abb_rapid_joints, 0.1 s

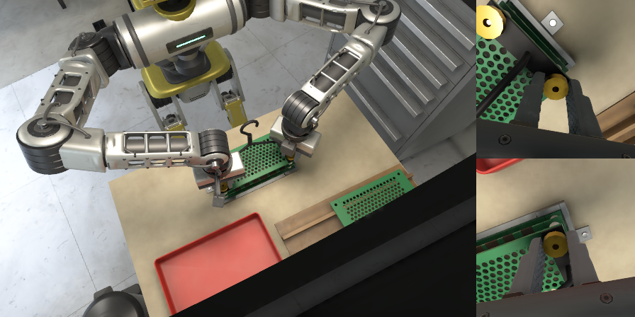R joints 110 25 -111 104 105 -74 82, 410 -68 84, 0 0 -100, -14 -99 0, 25. L joints 97 39 -96 109 94 -87 -165, 410 130 82, 0 1 -100, 82 57 1, 24. Torso joints 349. Base. Camera 705 -120 850, -41 14 -90, 43 90 -5
T_ROB_R: MoveAbsJ [110.0,24.6,-111.2,103.9,105.2,-74.2,82.0], vmax, fine, tool0;
T_ROB_R: g_MoveTo 24.7;
T_ROB_L: MoveAbsJ [97.0,38.6,-96.1,109.2,94.3,-86.8,-165.4], vmax, fine, tool0;
T_ROB_L: g_MoveTo 24.3;
Set_torso [349.2];
Set_base [0.0,0.0,0.0];

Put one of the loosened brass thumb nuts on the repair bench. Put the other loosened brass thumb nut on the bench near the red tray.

T_ROB_R: MoveAbsJ [108.6,25.1,-109.7,104.0,103.9,-75.3,63.5], vmax, fine, tool0;
T_ROB_R: g_MoveTo 0.1;
T_ROB_L: MoveAbsJ [97.3,38.6,-96.2,109.1,94.6,-86.8,-145.7], vmax, fine, tool0;
T_ROB_L: g_MoveTo 0.0;
Set_base [-0.1,0.0,0.0];
